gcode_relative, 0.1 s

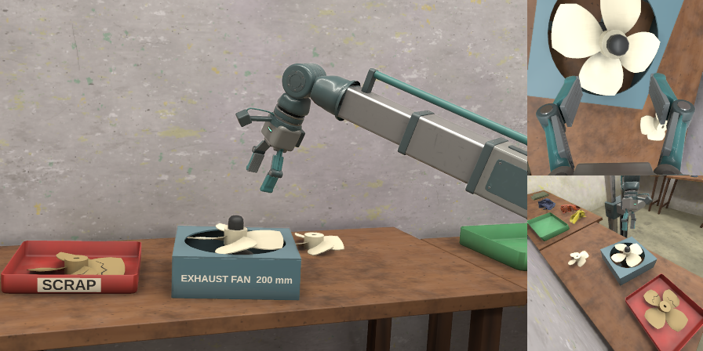R 515 -607 234, 25 -33 -91, 4 -93 36, 70. Base. Camera 1110 935 524, -36 -92 -17, -93 36 4

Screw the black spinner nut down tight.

M2
